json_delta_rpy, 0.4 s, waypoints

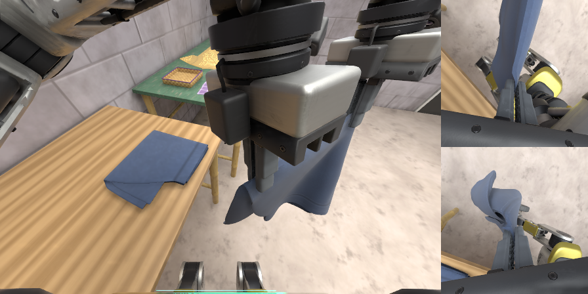R 334 -235 1116, -21 -15 -97, -83 -50 26, 4. L 213 -49 1117, -21 -15 -97, -83 -49 26, 4. Base. Head 0 48. Camera 119 0 1278, 67 0 -74, 0 -100 0

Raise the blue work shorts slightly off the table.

{"right": {"position": {"x": -0.2, "y": -0.1, "z": 0.7}, "rotation": {"roll": -0.1, "pitch": -0.1, "yaw": -0.1}, "grip": 0.00}, "left": {"position": {"x": -0.4, "y": 0.2, "z": 0.2}, "rotation": {"roll": 0.0, "pitch": 0.0, "yaw": -0.1}, "grip": 0.05}, "base": {"forward": 11.6, "left": 0.0, "turn_left": 0.0}}
